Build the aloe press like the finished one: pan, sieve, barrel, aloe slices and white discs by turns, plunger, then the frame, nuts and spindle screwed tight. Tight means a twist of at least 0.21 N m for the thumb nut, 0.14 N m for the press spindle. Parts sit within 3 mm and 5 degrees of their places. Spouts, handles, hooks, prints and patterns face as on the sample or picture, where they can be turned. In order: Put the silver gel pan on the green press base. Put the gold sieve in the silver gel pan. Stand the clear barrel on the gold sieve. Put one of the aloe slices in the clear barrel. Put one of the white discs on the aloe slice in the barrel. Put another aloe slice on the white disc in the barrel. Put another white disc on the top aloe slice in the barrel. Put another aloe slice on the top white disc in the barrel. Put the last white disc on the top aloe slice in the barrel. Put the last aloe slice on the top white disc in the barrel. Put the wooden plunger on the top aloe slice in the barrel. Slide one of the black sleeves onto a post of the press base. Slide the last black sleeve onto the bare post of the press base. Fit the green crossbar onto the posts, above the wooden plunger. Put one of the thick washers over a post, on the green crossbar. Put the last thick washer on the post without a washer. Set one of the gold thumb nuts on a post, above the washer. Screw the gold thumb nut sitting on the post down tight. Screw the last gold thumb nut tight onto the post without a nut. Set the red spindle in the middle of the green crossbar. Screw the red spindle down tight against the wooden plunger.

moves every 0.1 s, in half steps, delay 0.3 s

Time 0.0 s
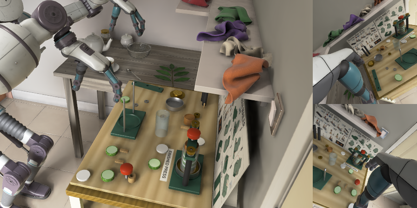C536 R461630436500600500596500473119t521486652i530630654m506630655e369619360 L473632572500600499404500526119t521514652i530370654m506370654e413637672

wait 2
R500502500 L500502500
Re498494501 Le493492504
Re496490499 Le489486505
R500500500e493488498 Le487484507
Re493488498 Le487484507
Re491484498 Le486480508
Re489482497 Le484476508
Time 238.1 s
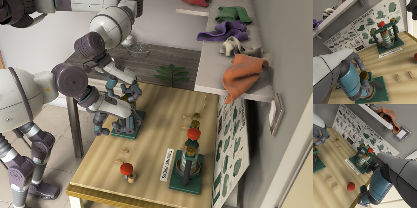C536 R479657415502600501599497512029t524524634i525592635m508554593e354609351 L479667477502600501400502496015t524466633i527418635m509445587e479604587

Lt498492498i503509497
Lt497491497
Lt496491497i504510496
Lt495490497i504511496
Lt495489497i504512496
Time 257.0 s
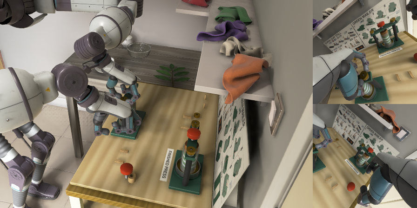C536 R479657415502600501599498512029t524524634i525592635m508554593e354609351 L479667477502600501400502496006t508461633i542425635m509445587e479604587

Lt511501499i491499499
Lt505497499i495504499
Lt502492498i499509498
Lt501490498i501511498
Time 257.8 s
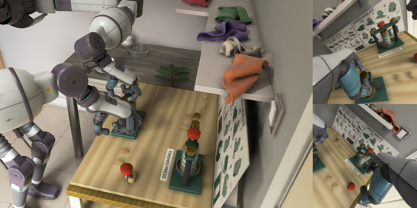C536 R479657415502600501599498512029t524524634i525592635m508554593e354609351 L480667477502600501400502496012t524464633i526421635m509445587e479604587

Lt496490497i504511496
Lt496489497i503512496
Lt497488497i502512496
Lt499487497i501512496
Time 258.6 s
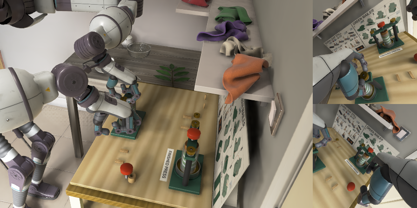C536 R479657415502600501599498512029t524524634i525592635m508554593e354609351 L480667477502600501400502496006t512461634i538424636m509445587e479604587

Lt503504500i498495500
Lt510505500i491494500
L500500500t514504500i487494500
Lt512502500i488497500
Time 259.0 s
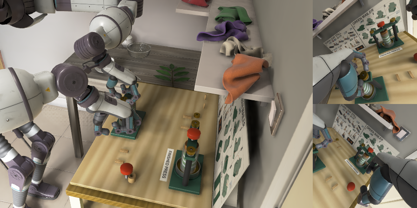C536 R479657415502600501599498512029t524524634i525592635m508554593e354609351 L479667477502600501400502496007t507462633i542424635m509445587e479604587

Lt508499499i494502499
Lt503494498i498508498
Lt502491498i501511498
Lt499491498i501510498
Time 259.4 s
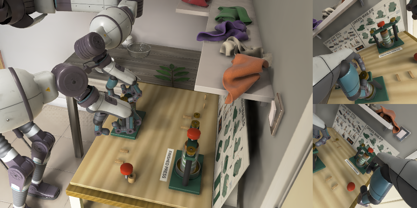C536 R479657415502600501599497512029t524524634i525592635m508554593e354609351 L480667477502600501400502496015t522467633i529417635m509445587e479604587

Lt499491498i502509497
Lt498490497i503509496
Lt497490497i504510496
Lt496489497i505511496
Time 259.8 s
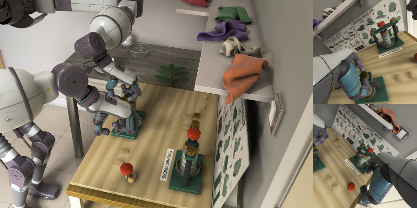C536 R479657415502600501599498512029t524524634i525592635m508554593e354609351 L480667477502600501400502496012t524465633i526421635m509445587e479604587

Lt496488497i505511496
Lt496487497i503512496
Lt498487497i501512496
hold
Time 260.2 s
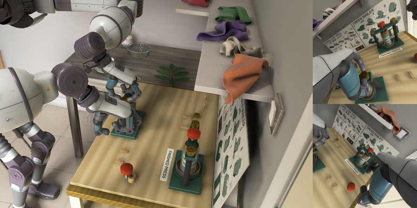C536 R479657415502600501599497512029t524524634i525592635m508554593e354609351 L480667477502600501400502496011t519464634i531421636m509445587e479604587

Lt498498500i502502500
Lt497501500i503499500
Lt497502500i503497500
Lt500504499i500496499
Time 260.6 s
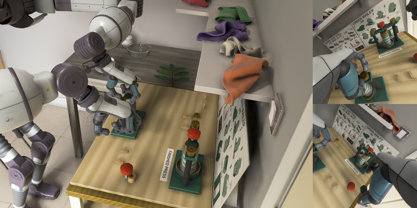C536 R479657415502600501599497512029t524524634i525592635m508554593e354609351 L479667477502600501400502496005t511460633i538425635m509445587e479604587

Lt507505499i494494499
Lt513505500i488494500
Lt514504500i487496500
Lt510500500i492500500
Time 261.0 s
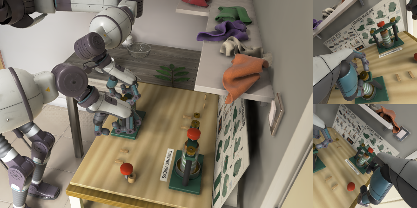C536 R479657415502600501599498512029t524524634i525592635m508554593e354609351 L480668477502600501400502496008t508462633i542423635m509445587e479604587

Lt505496499i497505499
Lt502491498i500510498
Lt501490497i501511497
Lt499491498
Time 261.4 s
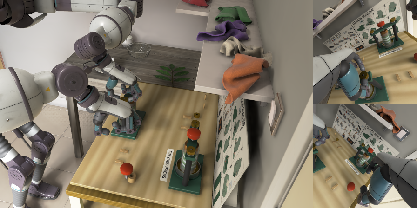C536 R479657415502600501599497512029t524524634i525592635m508554593e354609351 L480667477502600501400502496016t523467633i527418635m509445587e479604587

Lt498490497i503510496
Lt497490497i504510496
L500502500t496489497i504511496
Lt496489497i504511496
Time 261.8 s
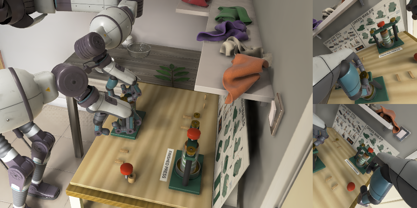C536 R479657415502600501599498512029t524524634i525592635m508554593e354609351 L480667477502600501400502496012t524465633i527421635m509445587e479604587

Lt496488497i503512496
Lt498487497i502512496
Lt499487497i500511496
hold
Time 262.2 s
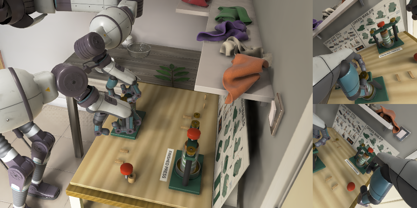C536 R479657415502600501599497512029t524524634i525592635m508554593e354609351 L480667477502600501400502496011t519464633i532421635m509445587e479604587

Lt497500500i503500500
Lt497503500i504497500
Lt498504500i502496500
Lt504504500i497495500
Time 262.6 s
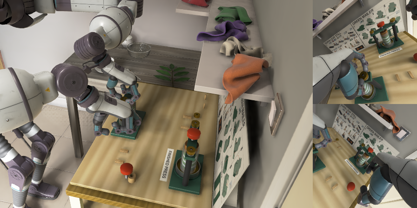C536 R479657415502600501599497512029t524524634i525592635m508554593e354609351 L479667477502600501400502496004t510459633i539426635m509445587e479604587

Lt511505500i490494500
Lt515504500i487495500
Lt511502500i489498500
Lt506498499i494503499
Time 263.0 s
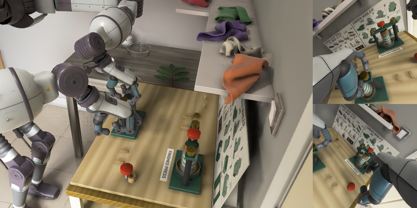C536 R479657415502600501599498512029t524524634i525592635m508554593e354609351 L480668477502600501400502496009t509463633i541422635m509445587e479604587

Lt503493498i499508498
Lt502490497i501511497
Lt499490497i502511497
hold
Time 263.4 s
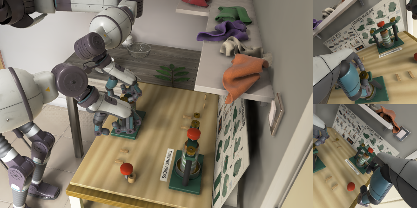C536 R479657415502600501599497512029t524524634i525592635m508554593e354609351 L479668477502600501400502496015t524466633i527418635m509445587e479604587

Lt497490497i503510496
Lt497490497i504510496
Lt497489497i505511496
Lt497488497i504511496
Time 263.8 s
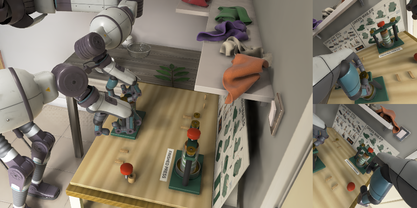C536 R479657415502600501599498512029t524524634i525592635m508554593e354609351 L480668477502600501400502496012t523465633i527421635m509445587e479604587

Lt498488497i503511496
Lt499488497i502511497
Lt500488497
Lt497499500i502501500
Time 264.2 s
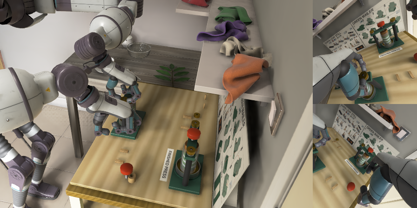C536 R479657415502600501599498512029t524524634i525592635m508554593e354609351 L480668477502600501400502496009t516463633i534423635m509445587e479604587

Lt496502500i502497500
Lt497503500i503496500
Lt501504500i499496500
Lt508505500i493494500
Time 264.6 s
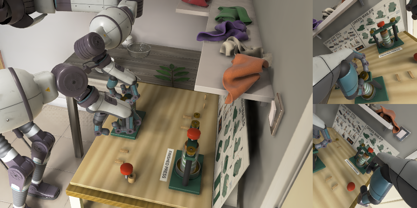C536 R479657415502600501599497512029t524524634i525592635m508554593e354609351 L479667477502600501400502496003t510459634i540427635m509445587e479604587

Lt514505499i488494499
Lt514504499i488496499
Lt509500499i493501499
Lt504495499i497507499
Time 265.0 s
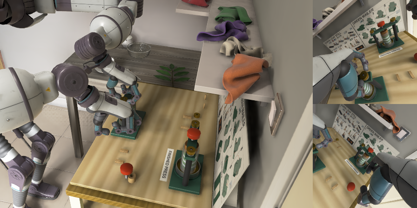C536 R479657415502600501599498512029t524524634i525592635m508554593e354609351 L480668477502600501400502496011t511464634i539421635m509445587e479604587

Lt501490498i500511498
Lt499490498i501511497
Lt498491498
Li503509497
